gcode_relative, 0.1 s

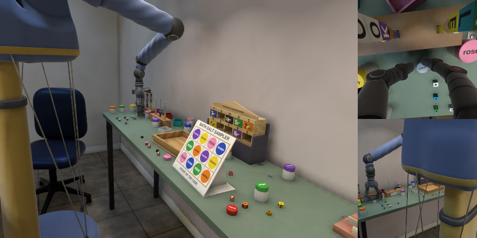R 665 68 36, 0 0 -100, -42 -91 0, 37, tips 0 -18 175, 15 17 177, -15 66 178. Base. Camera -338 -1343 442, 68 68 -26, 72 -70 4

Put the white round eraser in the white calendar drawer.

G91 G1 X-4.2 Y-0.8 Z5.9 A0.1 B0.0 C0.7 S35.9
M100 (middle) 0.0 -5.2 -0.2
